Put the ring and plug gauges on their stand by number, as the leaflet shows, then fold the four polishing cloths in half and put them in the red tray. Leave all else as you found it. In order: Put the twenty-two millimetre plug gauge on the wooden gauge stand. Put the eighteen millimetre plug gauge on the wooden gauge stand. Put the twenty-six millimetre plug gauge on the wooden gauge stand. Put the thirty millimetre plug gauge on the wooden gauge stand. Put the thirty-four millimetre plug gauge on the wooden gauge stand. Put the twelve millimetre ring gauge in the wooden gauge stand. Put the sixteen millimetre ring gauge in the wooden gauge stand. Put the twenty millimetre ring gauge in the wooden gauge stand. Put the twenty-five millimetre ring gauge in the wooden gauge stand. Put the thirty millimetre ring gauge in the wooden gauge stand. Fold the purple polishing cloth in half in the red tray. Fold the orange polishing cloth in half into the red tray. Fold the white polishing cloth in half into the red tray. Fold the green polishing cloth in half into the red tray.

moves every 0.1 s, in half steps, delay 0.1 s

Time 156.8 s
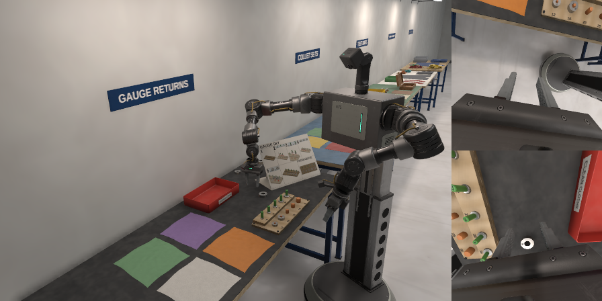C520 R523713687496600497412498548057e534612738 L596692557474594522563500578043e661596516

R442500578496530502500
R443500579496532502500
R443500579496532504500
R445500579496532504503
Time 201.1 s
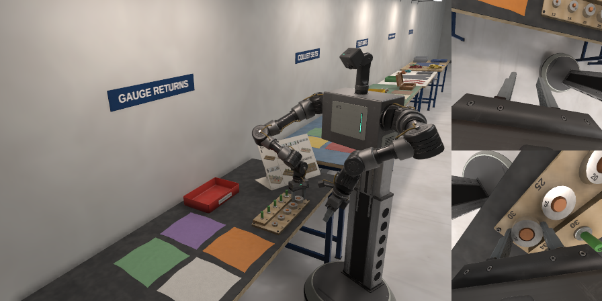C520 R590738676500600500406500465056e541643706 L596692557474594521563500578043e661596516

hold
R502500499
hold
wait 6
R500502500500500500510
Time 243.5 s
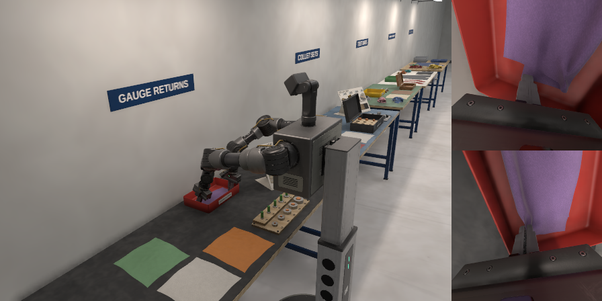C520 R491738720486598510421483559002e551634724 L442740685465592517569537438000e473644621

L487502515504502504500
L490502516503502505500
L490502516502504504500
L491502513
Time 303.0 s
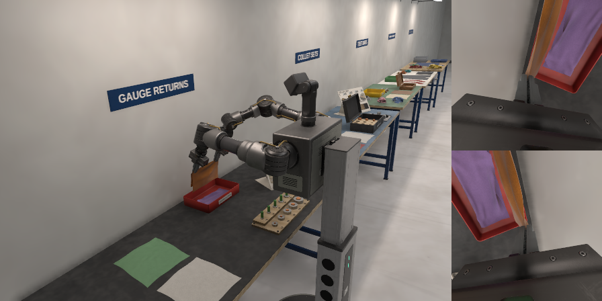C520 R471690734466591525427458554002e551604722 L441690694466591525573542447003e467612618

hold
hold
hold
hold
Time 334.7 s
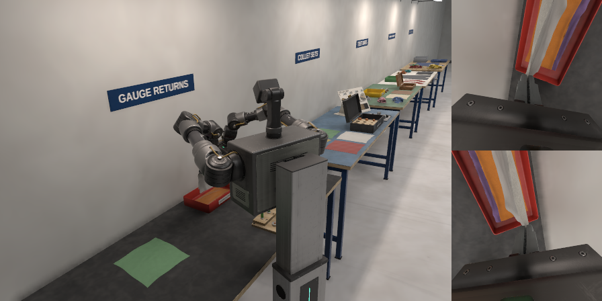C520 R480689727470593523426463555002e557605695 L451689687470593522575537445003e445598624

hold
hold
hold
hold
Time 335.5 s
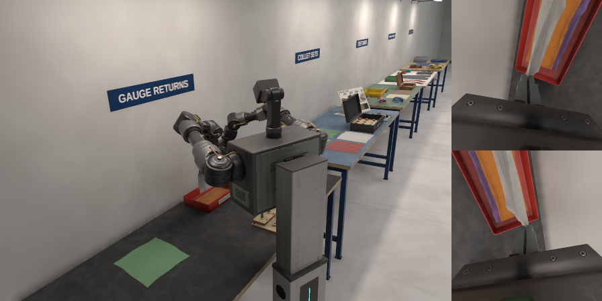C520 R480689727470593523426462555002e557605695 L451689687470593522575537445003e445598624

hold
hold
hold
hold
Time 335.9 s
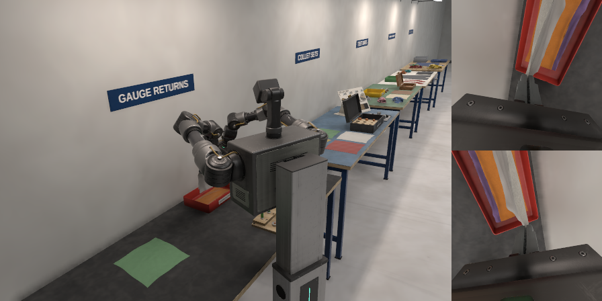C520 R480689727470593523426462555002e557605695 L451689687470593522575537445003e445598624

hold
R498502501 L498502501
R495504503 L495504503
R489510505501498502500 L490510507501500502500
R487514509 L485514510
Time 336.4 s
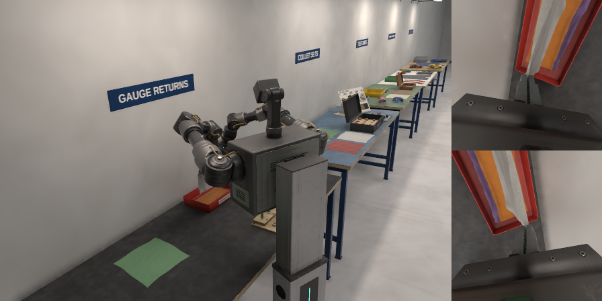C520 R479689727470593523426462555002e556605695 L450689688470593522574538445003e445599624

R482518513501500502500 L482518513501500502500
R477520516 L478520515501500502500
R473524518502500504500 L475524517504500503500
R471528519 L471526519
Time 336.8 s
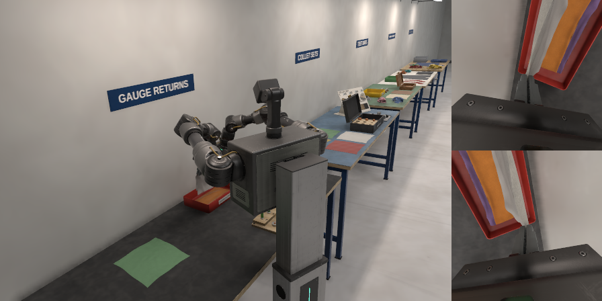C520 R475694730469592523426461555002e553609693 L446693691468592523574539445003e446602625

R470528521502500504500 L470528520502500504500
R470528520504500503500 L470528521502500504500
R473528518 L473530518
R478532515502500504500 L478532515504500503500
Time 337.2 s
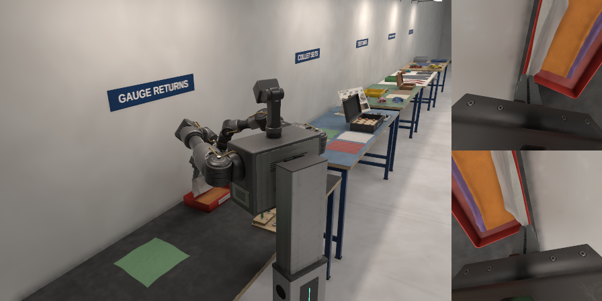C520 R469700735467591524426459554002e546616691 L440700695467591524573541446003e446608626

R487538509 L488538508e495542503
R496540502 L498540501e491544500
R510540493499500498500 L510540493499500498500e494540501
R519536488 L518536487496500497500e495530498
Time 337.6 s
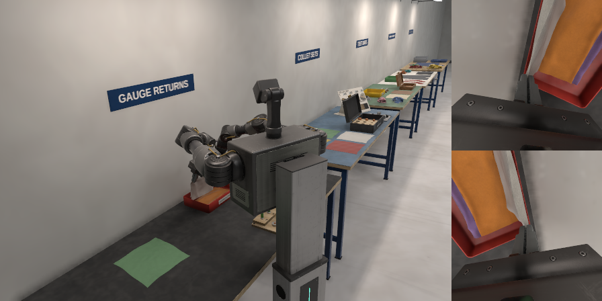C520 R467708736466591524427458553002e541623688 L438708696466591525573542447003e445616627

R525534483498502496500 L524532481496500497500
R526532480498502496500 L526532480496500497500
R528530480496500496500 L526532480497500495500
R528532480496498496500 L526534480497500495500
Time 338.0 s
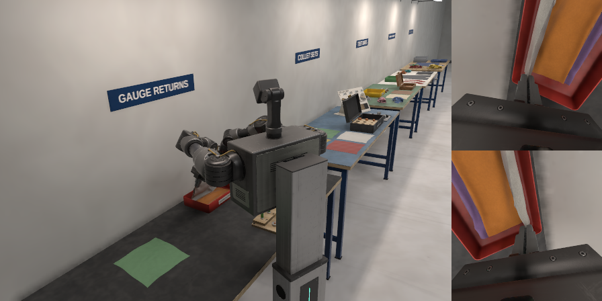C520 R472715733468592524426460555002e545626690 L443715693468592523574539446003e445622627

R526532480496500496500 L524532481497500495500
R526534480497500495500 L528534480496502496500
R526532480497500495500 L526530480
R526532480 L526532480496500497500
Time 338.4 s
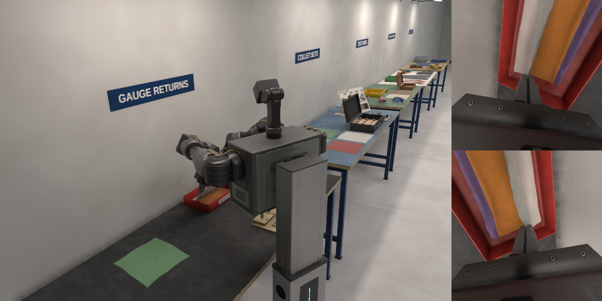C520 R477722728471594521424465555002e548629692 L448722689471594521575535444003e445626627

R526532480496500497500e512510507 L525532479497500495500
R526532480496500496500e511508504 L526532480497500495500
R524530481e507510505 L524532481497500495500
R522528482498500496500 L522530482496500497500
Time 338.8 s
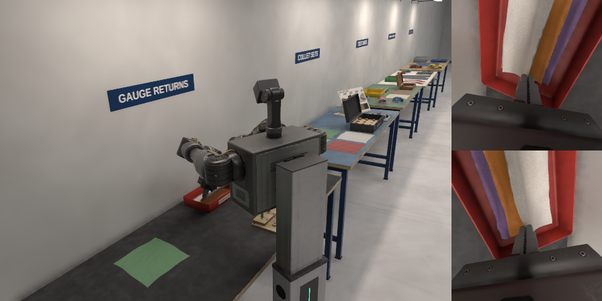C520 R483729724474595519424468556002e552631694 L454730684475595519577532444003e445632627

R520524486498500496500 L520522486496500497500
R516520488496500497500 L518520487
R512514492 L512514492499500498500
R508508494499500498500 L508510494
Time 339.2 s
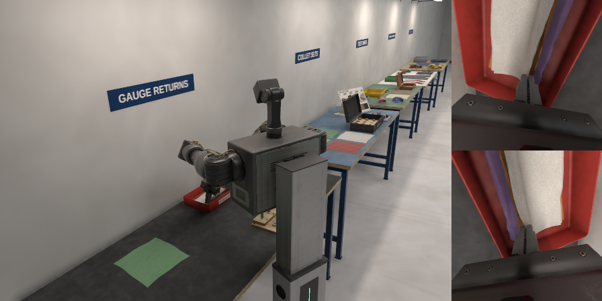C520 R487734721476595517423470556002e553633694 L458734682476595517577530444003e446635627

R503504496
hold
hold
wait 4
R503500496 L503500496
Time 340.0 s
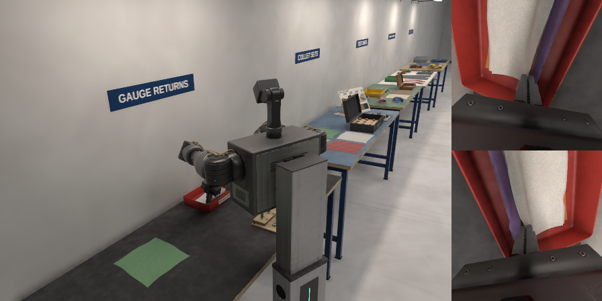C520 R487734721476596517423471556002e553634694 L458734681476596517577529444003e446635627

R506502495 L506502495
R508502494 L506502495
R506502495500500500514 L506502495500500500514
R505500497
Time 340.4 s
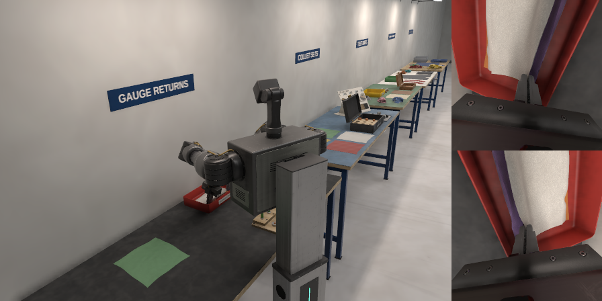C520 R488735720476596517423471556002e554634695 L459735681476596517577530444003e446635627

R502500499
L500500500
hold
hold
R502498499 L502498499
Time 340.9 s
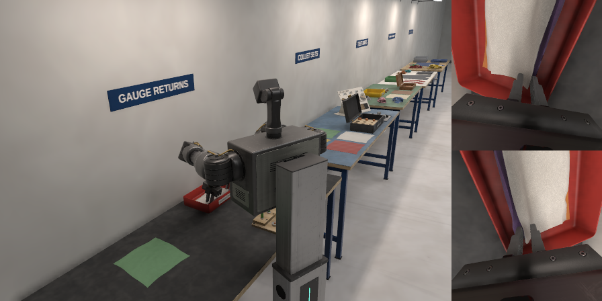C520 R489735720476596517423471556016e555634695 L460735680476596517577529444017e446635627

R502492499 L502492499499500498500
R504484498499500498500 L503484496
R506474495498500496500 L505474493498500496500
R509464491496500496500 L507464492496500496500
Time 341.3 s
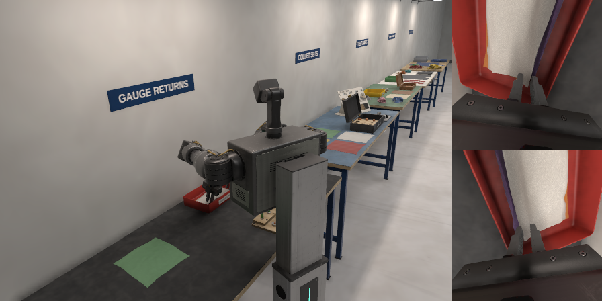C520 R489733720477596517422472556016e555632695 L460733680477596517577528443017e446634627

R511450490495500494500 L509450491495500494500
R513442487494502492500 L513442489494502492500e488452499
R513438480493506490500 L506440486494506492500
R510444471493510490530 L495442480493510490530
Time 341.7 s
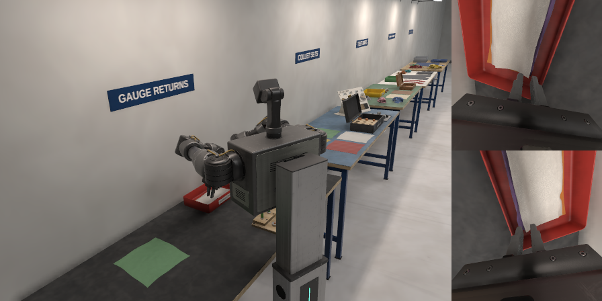C520 R492721717483598513422478559016e557623696 L462721678483598513578522441017e442624626

R505456460494516492500 L481456476493516490500
R497468450494522492500 L468470476492522493500
R494478443494528492500 L462478477493528495500
R491482442492530493500e471486486 L460480477493530495500
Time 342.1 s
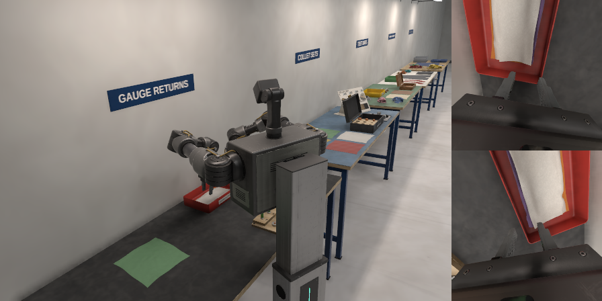C520 R492713708489599511429484569046e555618696 L458714673489599510571515431047e435619622

R490482440492530493500 L458482478493528495500
R489482438492528493500 L459482480492528493500
R489482436493528495500 L461482479492530493500
R489484436493528495500 L461482479493530495500
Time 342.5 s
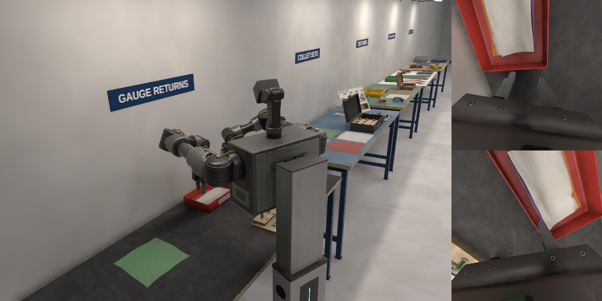C520 R490710696495600507445491583046e550616693 L449710669495600507555508417047e427615617

R489484441491528495500e475494486 L465484479492528497500
R488484444492526497500e473478482 L469484482492526497500
R489486450495522498500e479480486 L474486488495522498500
R491490460495518498500e483492488 L479490488495516498500
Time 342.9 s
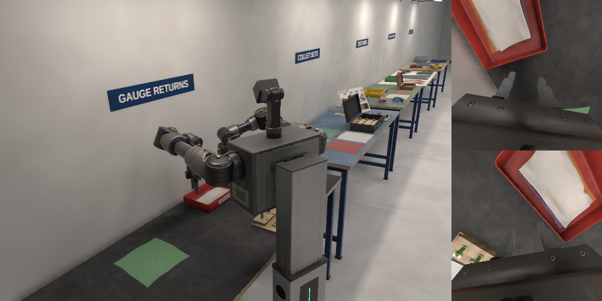C520 R487706683498600503463497593046e544614690 L442706665499600502537503407047e422611612

R493492472495514498500 L485492492497512499500
R496494482496508497500 L491494495497508499500
hold
R498500496500502500500
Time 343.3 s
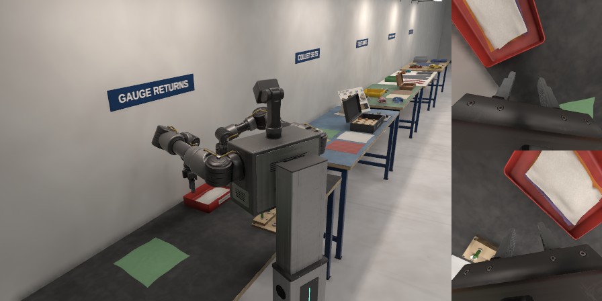C520 R486705678500600500471500596046e542613688 L439705664500600500529500404047e421610611

R500500500 L500500500
hold
hold
B500500502
B500500510
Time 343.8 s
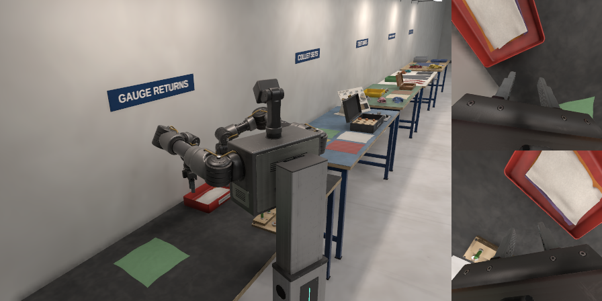C520 R486705678500600500471500596046e541613688 L439705664500600500529500404047e421610611

B500500522
L496500497 B500500534
R496498496 B500500545
R496498496500498500500 L496500496 B500500555
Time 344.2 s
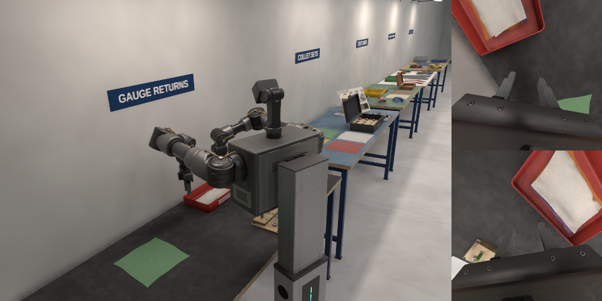C520 R478705673500600500465500593046e534613687 L432705656500600500536500407047e418610604

B500500564
R499500498 B500500570
B500500575
L501498497 B500500579
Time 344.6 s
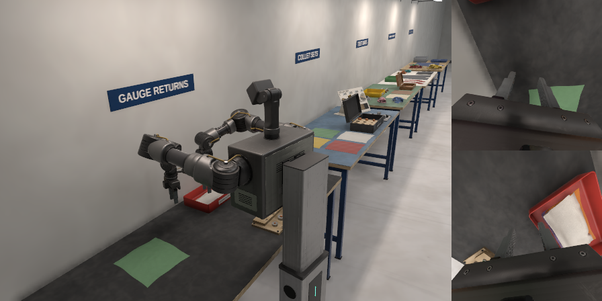C520 R457705658500600500447500585046e512613683 L416705632500600500553500415047e412610580

B500500581
B500500582
B500500580
B500500575
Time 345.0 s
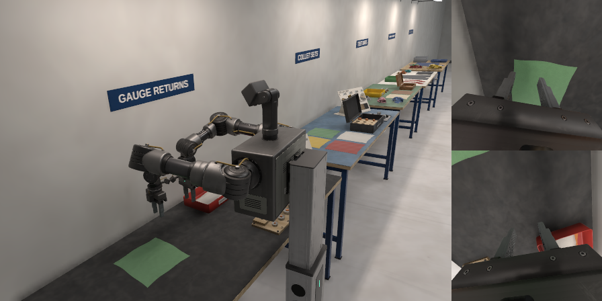C520 R436705634500600500428500570046e484613671 L402705598500600500572500430047e411609548

B500500569
B500500563
L501500502 B500500555
B500500546
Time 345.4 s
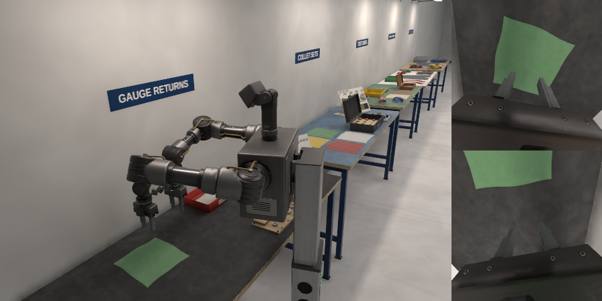C520 R424705610500600500416500554046e462613655 L397705569500600500584500446047e416609520

R501500502 B500500536
R502500504 L502500504 B500500524
B500500511
R501500506 L501498506
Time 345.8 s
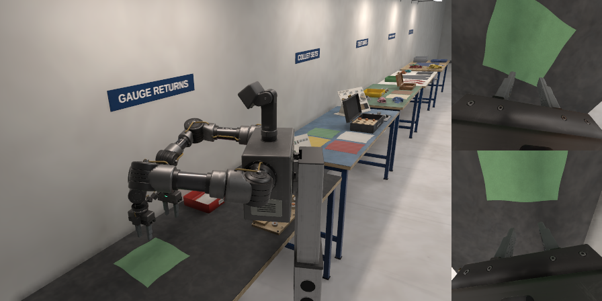C520 R420705598500600500411500546046e452613646 L397705555500600500589500454047e422610506

hold
R501500502
hold
hold
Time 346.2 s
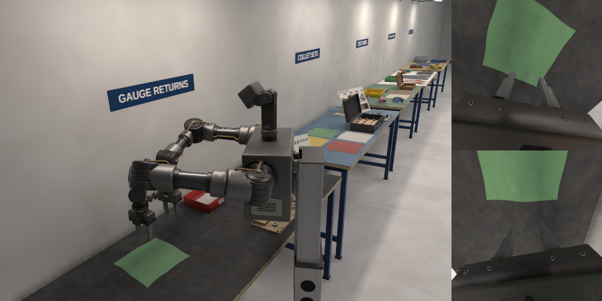C520 R420705599500600500411500546046e452613646 L397705556500600500589500454047e422610506

hold
hold
R499508498500502500500 L496508500500502500500
R495516494500504500500 L489516496500504500500
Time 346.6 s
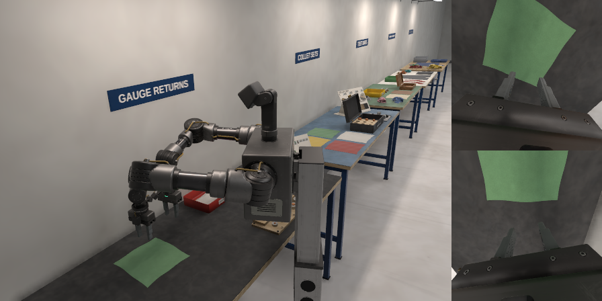C520 R420706599500600500411500546046e452613645 L397705556500600500589500454047e422610506

R490530485500508500500 L479530490500508500500
R486542480500510500500 L470542488500510500500
R483554475500512500500 L462556487500512500500
R480562472500516500500 L457562486500516500500
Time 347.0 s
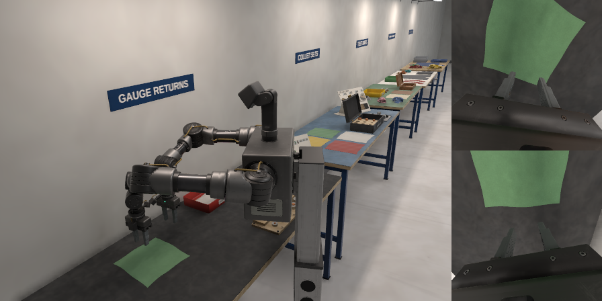C520 R418712596500600500414500551046e451618642 L392712554500600500586500449047e421614507

R480562472500516500500 L456562484500516500500
R480560472501516502500 L457560486501514502500
R483550475501512502500 L465550488501512502500
R488540481500510500500 L472540489501510502500
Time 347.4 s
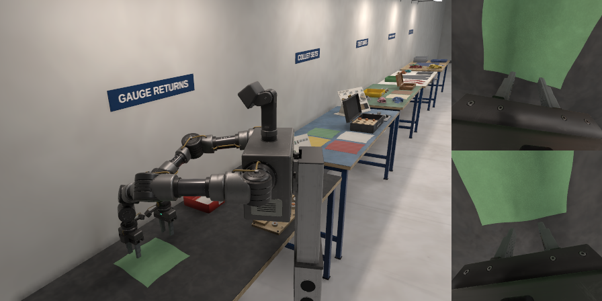C520 R413725590500600500421500561046e450628632 L383725551500600500580500440047e421624512

R492526488498508501500 L480528492501508502500e502534513
R494518492 L487518495e500526509
R496508496501502502500 L493508499498502501500
hold
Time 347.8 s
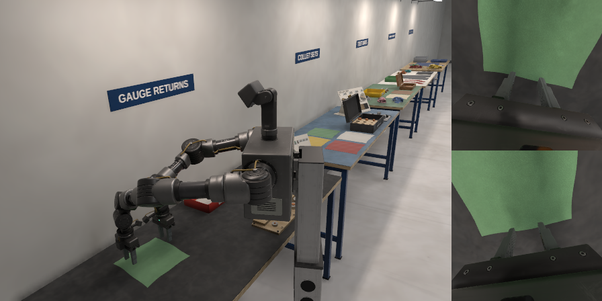C520 R411731588500600500423500564046e450634627 L379731549500600500577500436047e422630515

hold
L502500499
hold
hold
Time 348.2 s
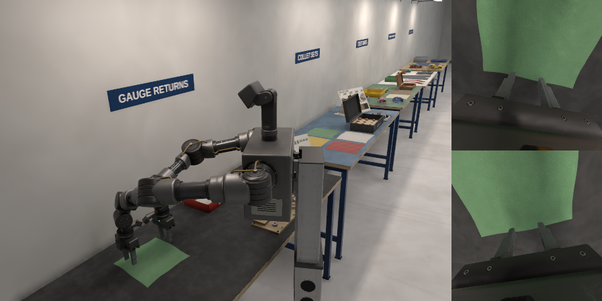C520 R412731587500600500424500565046e450634626 L379731549500600499576500436047e422631516

hold
R501518497500498500500 L504516496502498499500
R502536495498494501500 L509532491503496501500
R504546494 L507546492
R499544498 L503546496
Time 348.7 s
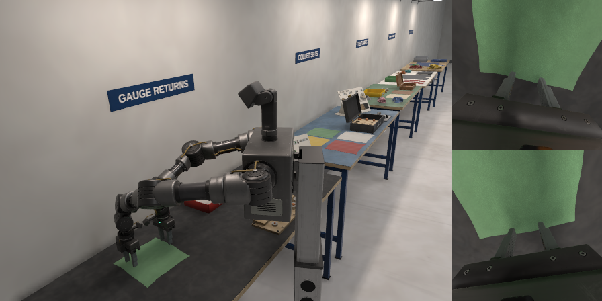C520 R412735587500600500422500563046e450637625 L380734548500600500577500437047e422633514

R500536500 L502536499
R501524502 L501524502e504528507
R502514499 L501514502e503522505
R501508497 L502510499
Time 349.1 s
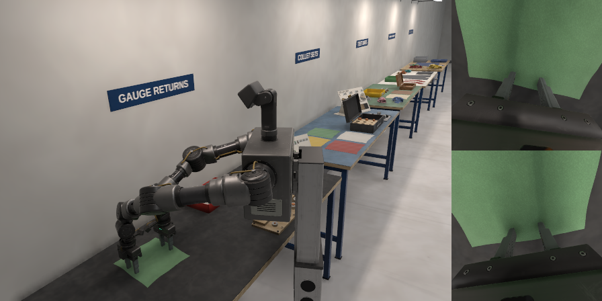C520 R412742587500600500422500563046e451642623 L380742548500600501578501437047e423640515

R499508498 L500508500
hold
hold
hold
